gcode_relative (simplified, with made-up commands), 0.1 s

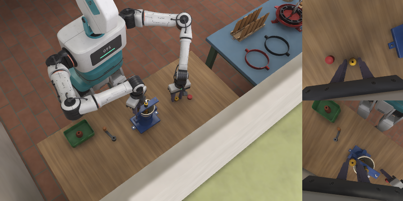R 434 -60 215, 0 0 -100, -31 95 0, 26. L 473 251 16, 0 0 -100, -37 -93 0, 44. Base. Camera 942 -532 1546, -32 37 -87, 70 71 4

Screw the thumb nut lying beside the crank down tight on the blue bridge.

T1 G91 G1 X0.1 Y0.1 Z-3.3 A0.0 B0.0 C0.0 S0.4
